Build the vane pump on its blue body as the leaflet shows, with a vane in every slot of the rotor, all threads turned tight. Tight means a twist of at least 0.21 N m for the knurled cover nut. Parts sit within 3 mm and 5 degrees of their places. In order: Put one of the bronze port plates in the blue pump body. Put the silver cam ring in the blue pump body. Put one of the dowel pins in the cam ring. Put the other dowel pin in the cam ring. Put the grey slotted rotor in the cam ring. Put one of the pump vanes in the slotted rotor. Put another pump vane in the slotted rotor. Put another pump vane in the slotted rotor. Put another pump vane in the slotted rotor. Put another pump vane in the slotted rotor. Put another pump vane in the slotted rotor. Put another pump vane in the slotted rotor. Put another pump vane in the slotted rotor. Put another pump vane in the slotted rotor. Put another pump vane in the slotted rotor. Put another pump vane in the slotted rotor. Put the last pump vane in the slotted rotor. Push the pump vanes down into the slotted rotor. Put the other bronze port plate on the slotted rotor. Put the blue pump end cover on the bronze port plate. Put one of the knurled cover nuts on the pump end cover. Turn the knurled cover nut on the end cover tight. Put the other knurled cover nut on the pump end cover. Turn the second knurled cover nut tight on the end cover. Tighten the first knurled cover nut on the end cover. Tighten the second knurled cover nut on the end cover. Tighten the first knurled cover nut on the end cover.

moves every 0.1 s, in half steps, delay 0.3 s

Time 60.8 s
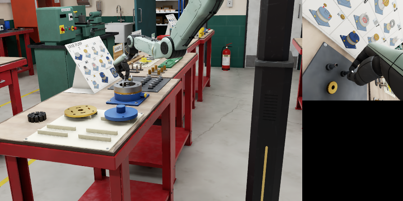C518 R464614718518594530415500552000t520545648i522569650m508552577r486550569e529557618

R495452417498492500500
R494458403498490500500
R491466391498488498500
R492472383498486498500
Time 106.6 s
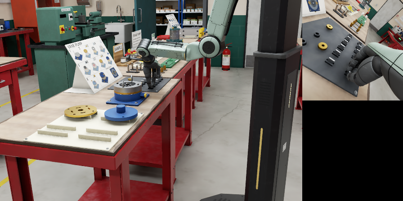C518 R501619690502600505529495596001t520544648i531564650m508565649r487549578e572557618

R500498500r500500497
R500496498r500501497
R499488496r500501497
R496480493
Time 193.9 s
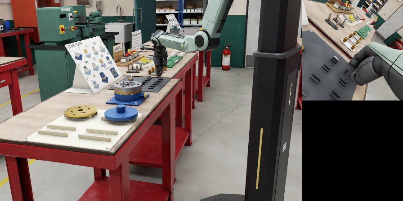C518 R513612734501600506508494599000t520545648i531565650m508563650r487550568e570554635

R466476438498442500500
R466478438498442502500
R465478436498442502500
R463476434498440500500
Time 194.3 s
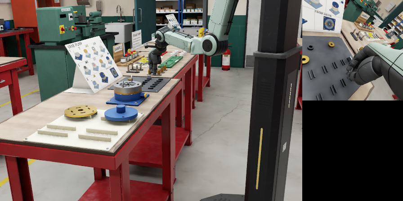C518 R507607722499600505471495596000t520545649i531565650m508563650r487551567e577557626

R462474433498438500500
R460472429498434500500
R459472425498430500500
R453468418496424501500
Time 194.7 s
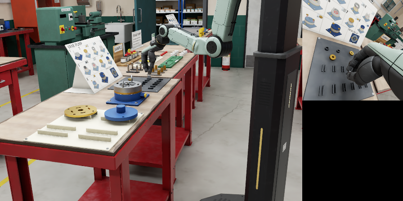C518 R498601706497600504428495570000t520545648i531565650m508563650r487551567e580558622

R450466413496420501500
R447466407498414500500
R445468401498410498500
R443474398496406499500
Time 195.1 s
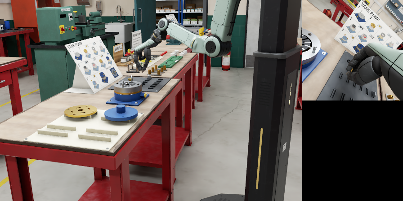C518 R489594689495600502403495524000t520545648i531565650m508563650r487551567e578558623

R443488400496408499500
R449508411496418499500
R458526423496430499500
R471536445498450500500
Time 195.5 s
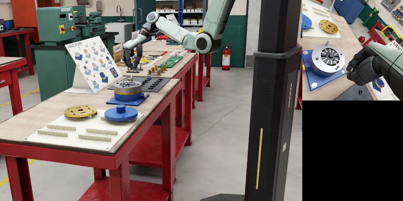C518 R478588667496600499410496457000t520545648i531565650m508563650r487551567e567554630

R482538467498470500500
R491530486498486500500
R497518497
R500508500t500509497
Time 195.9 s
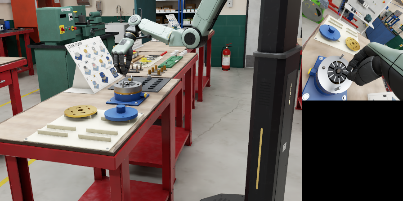C518 R469591652497600497440496420000t520545648i531565650m508563650r487551567e554549634

R500502500500500500500t500508498i499496499m499496498
hold
R500500500
hold
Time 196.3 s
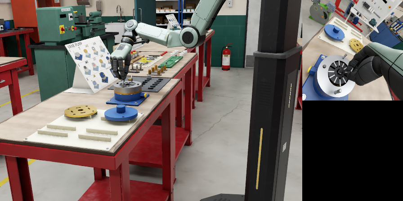C518 R467597649497600496449495414000t520545648i531565650m508563650r487551567e552548634

R500504500500496500500
R500508500500490500500
R500512500500488500500
R500514500500490500500
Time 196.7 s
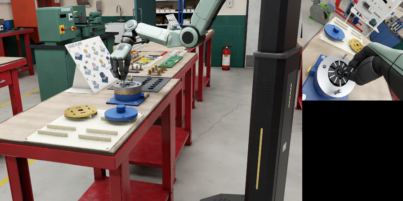C518 R467597649497600496449495414000t520545649i531565650m508563650r487551567e552548634

R500512500500494500500
R500506500
R500502500
hold
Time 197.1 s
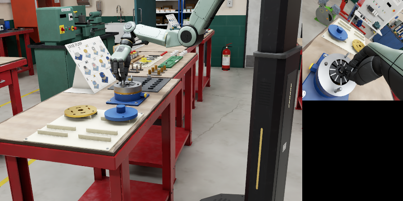C518 R467600649498600496455495411000t520545649i531565650m508563650r487551567e550547635

hold
R500504500t500504499i499498499m500498499
R500508500t499500500i500499500m500499500
R500506500t500499500i500501500m500501500
Ri500501500
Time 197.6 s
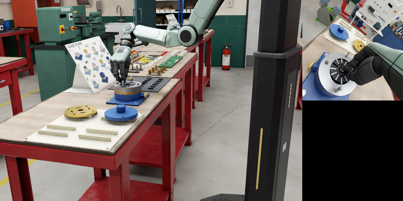C518 R467601649498600496456495410000t519545649i531565650m508563650r487551567e550547635

Rt500499500i500501500m500501500
Ri500502500m500502500
R500490500t500495500i500505500m500505500r500500501
R500480502t500491499i500509499m500510499r500498506
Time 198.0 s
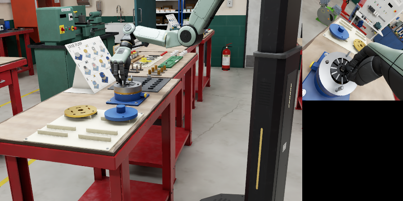C518 R467602649498600496456495410003t519543649i531566650m508564650r487551567e550547635

R503468505500504500500t500489500i500511500m500512500r500499506
R505458513500512500500t500493500i500508500m500509500r500499507
R512456534500530500500t500498500r500499506
R520460555500548498500r500499505
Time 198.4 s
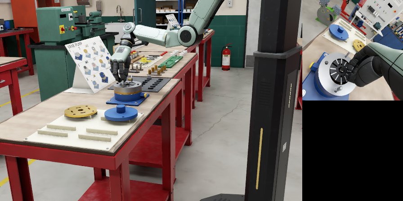C518 R467600649498600496456495410012t519539649i531571650m508570650r487551569e550547635

R528474580500570498500r500499503
R532492597500586500500
R536510605500592502500r500500501
R536522605500594502500
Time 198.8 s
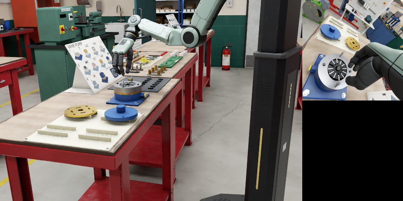C518 R470590656497600496437495422027t519533648i531579650m508579650r487549578e555549636

R534526599502590500500
R531526594502584500500
R528524588502578500500
R526524582504574499500
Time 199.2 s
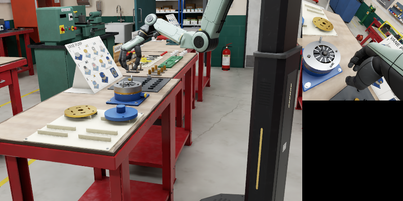C518 R477591679495600498402495479027t519533648i531579650m508579650r487549579e568554632

R525522576504568499500
R524520571504564499500
R521518569504562499500
R521520565502558500500
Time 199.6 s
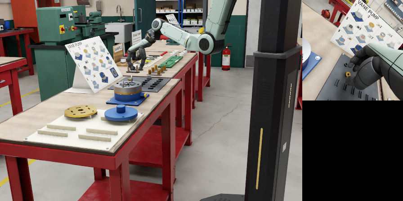C518 R482596696495600500406495533027t519533648i531579650m508579650r487549580e573556629

R520520563502556500500
R520518563502556498500
R520516563502556498500
R518518562503556497500
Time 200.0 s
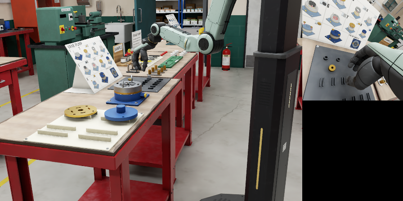C518 R488600714496600503436495577027t519533648i531579650m508579650r487549580e572555630

R518518562503556497500
R518518562502556498500
R520520561502554500500
R519522557502550498500
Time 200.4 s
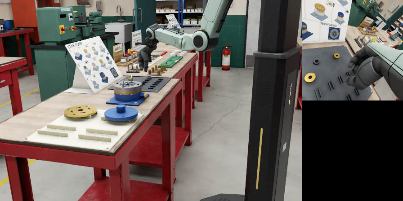C518 R493604728498600504474496596027t519533648i531579650m508579650r487549580e566552636

R514524544502540498500
R509524531502530498500
R505522515500516498500
R501514506500506500500
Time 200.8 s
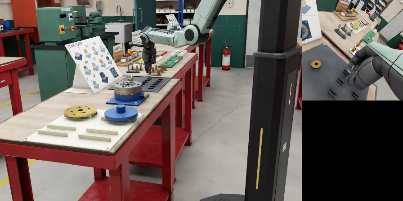C518 R497609741500600505515495599027t519533648i531579650m508579650r487549580e556545646

R500508502
R500502500
hold
hold
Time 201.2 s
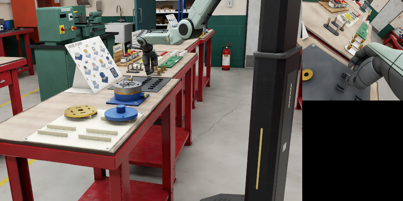C518 R498613746501600504529495596027t519533648i531579650m508579650r487549580e551540652

R500504500t500501500i500498500m500498500
R500506500t500504500i500494500m500494500
R500510500t500504500
R500516500t500504501i500494500m500494500
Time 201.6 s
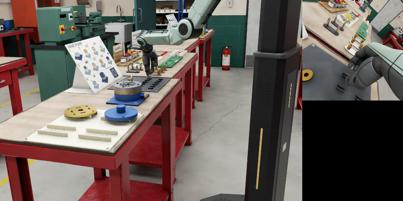C518 R498614746501600505529495596027t519533648i531579650m508579650r487549580e551540652

R500518500t500504501i500494500m500494500
R500516500t500504500i500494500m500494500
R500512500t500507500i500494500m500494500
R500506500t500507500i500494500m500494500
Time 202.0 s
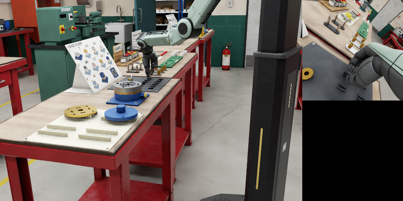C518 R499616746501600505529495596015t519537649i531572650m508572650r487549580e551540652

R500502500t500506500i500495500
Rt500502499i499498499m500498499
Rt501507497i499497498m500497497r500500499
Rt501511496i498495498m500495497r500500496
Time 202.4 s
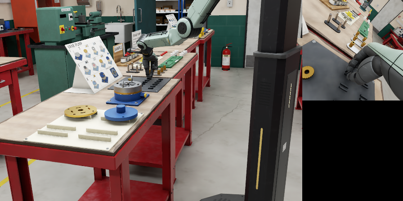C518 R498619746501600505529495596003t519543649i531565651m508565651r487549580e550539653

Rt501514496i499494498m499494497
Rt501512496r500500496
Rr500500497
R500496498r500500497
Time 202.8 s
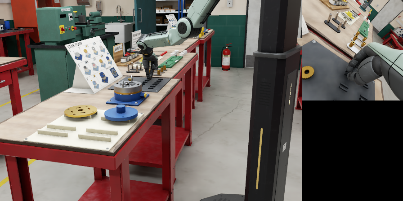C518 R498619746501600505529495596000t519545649i531564650m508564650r487549578e550539653

R500494498r500501497
R499490496500496498500
R498486490500492498500r500501497
R495482477500484500500
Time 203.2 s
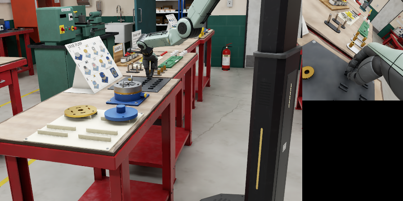C518 R498619746501600505529495596000t519546648i531564650m507564650r487549573e550539653

R494480462500474500500i498493497m500494497r500501497
R493476450500460500500
R490478439500452500500
R490478435500448500500
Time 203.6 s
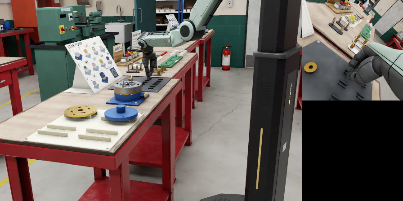C518 R498615742502600505519495598000t519546648i531564650m507564650r487550570e553542649

R487478433500446500500
R487478433498446502500
R487478433498446502500
R489478433498446500500
